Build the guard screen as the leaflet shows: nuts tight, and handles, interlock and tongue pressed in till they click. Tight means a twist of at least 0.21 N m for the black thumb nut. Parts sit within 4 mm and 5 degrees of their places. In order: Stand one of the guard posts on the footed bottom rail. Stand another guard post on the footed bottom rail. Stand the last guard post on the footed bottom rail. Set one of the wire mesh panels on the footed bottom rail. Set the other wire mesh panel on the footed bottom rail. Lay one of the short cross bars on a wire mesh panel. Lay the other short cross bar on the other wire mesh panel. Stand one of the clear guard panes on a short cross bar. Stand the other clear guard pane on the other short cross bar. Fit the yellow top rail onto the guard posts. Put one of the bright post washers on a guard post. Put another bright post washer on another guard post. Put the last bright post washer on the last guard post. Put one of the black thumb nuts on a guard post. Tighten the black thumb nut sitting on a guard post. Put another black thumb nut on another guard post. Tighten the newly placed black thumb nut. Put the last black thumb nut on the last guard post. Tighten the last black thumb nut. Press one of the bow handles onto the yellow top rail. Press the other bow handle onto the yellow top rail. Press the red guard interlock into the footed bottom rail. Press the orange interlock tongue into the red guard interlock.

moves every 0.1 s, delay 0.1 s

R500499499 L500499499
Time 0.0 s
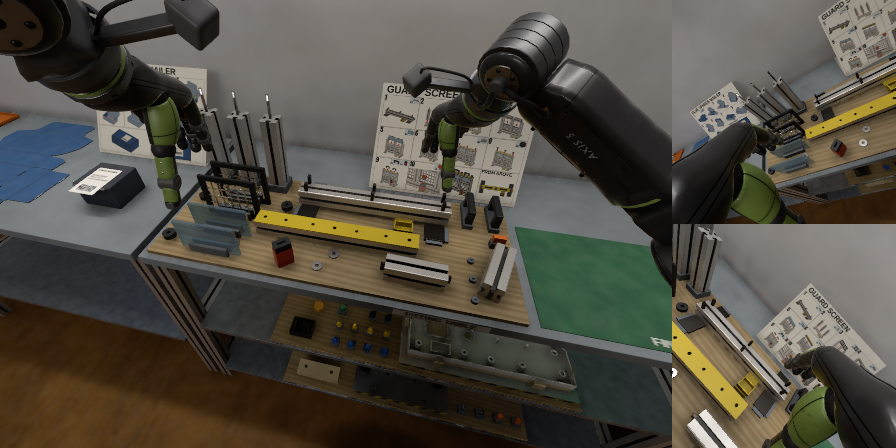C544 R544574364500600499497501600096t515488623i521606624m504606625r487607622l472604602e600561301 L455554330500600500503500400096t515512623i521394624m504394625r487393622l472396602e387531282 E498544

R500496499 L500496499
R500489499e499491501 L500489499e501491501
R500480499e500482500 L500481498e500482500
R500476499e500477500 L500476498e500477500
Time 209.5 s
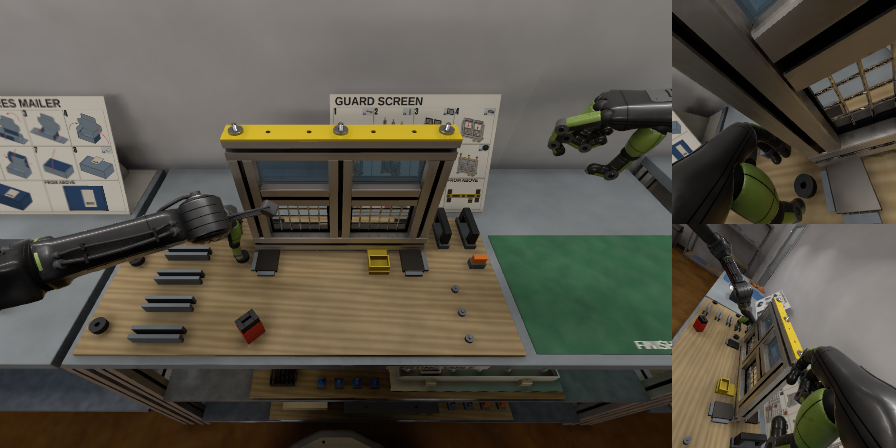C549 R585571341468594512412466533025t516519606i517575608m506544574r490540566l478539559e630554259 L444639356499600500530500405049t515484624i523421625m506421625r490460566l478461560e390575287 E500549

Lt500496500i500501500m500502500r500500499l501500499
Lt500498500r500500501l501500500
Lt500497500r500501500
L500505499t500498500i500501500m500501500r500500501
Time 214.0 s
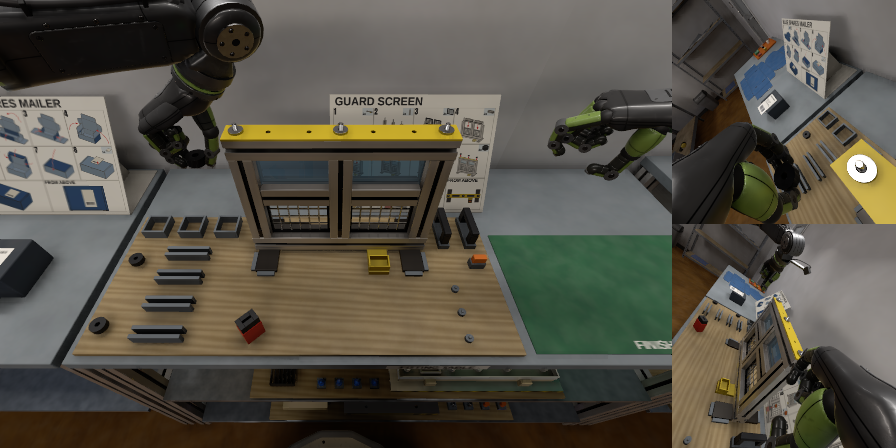C549 R585571341468594512412466533025t516519606i517575608m506544574r490540566l478539559e630554259 L447570351500600499600500494025t515473624i523433625m506432625r490457556l478459551e418516301 E500549

L515475528500482500500e559483508
L513482528500484500500e559493508
L511489527500486500500e560504509
L507499521501489500500e548512508
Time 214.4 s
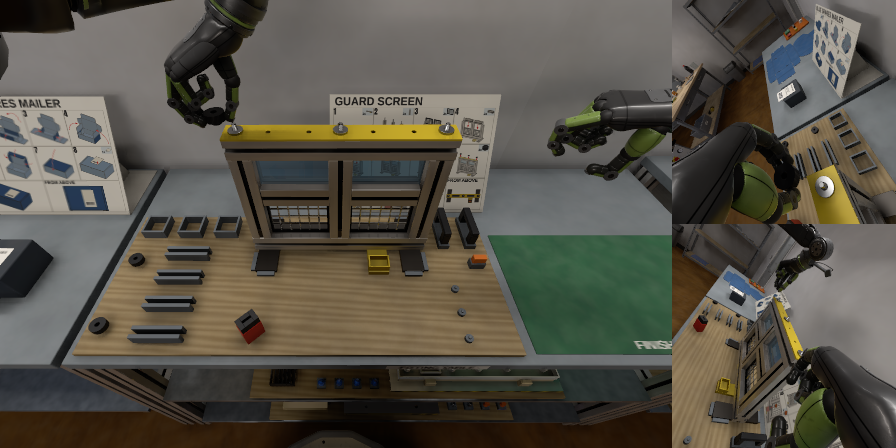C549 R585571341468594512412466533025t516519606i517575608m506544574r490540566l478539559e629554259 L454561363500600498598501520025t515473624i523433625m506432625r490457556l478459551e442512304 E500549

L504509511502493500500
L500512503501496500500
L497506500501498500500
hold
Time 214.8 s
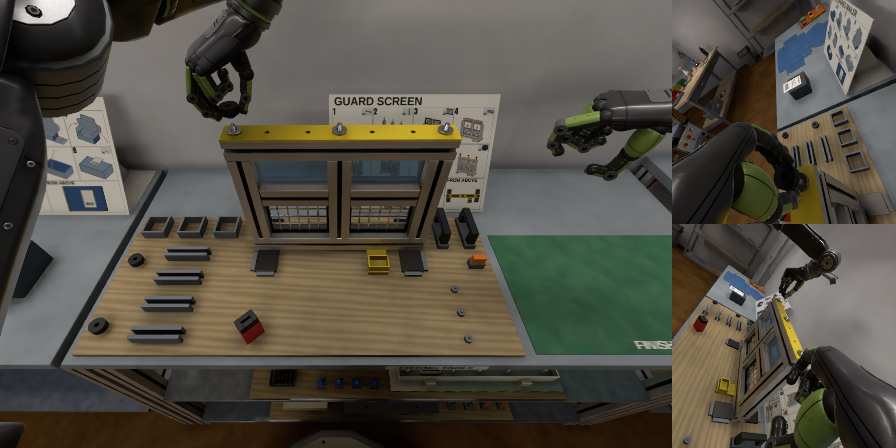C549 R585571341468594512412466533025t516519606i517575608m506544574r490540566l478539559e629554259 L456564368500600499596501529025t515473624i523433625m506432625r490457556l478459551e448516306 E500549

hold
L500500498
L500502498
L500504498
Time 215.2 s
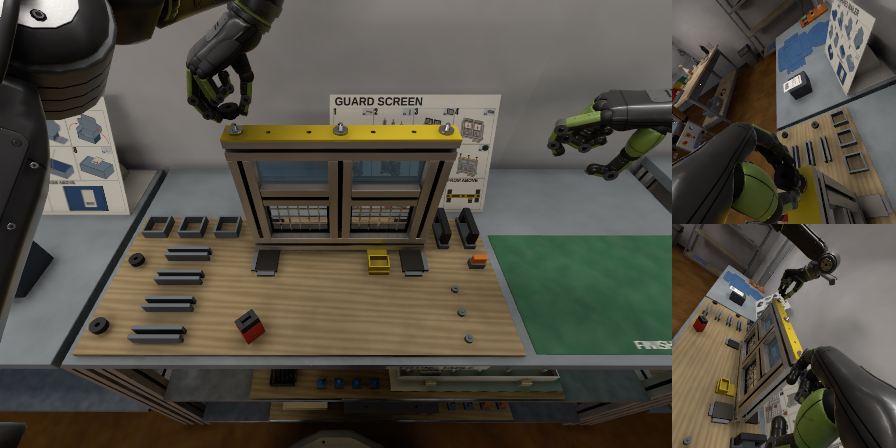C549 R585571341468594512412466533025t516519606i517575608m506544574r490540566l478539559e630554259 L456565368499600499595501530025t515473624i523433625m506432625r490457556l478459551e448516306 E500549

hold
hold
hold
hold
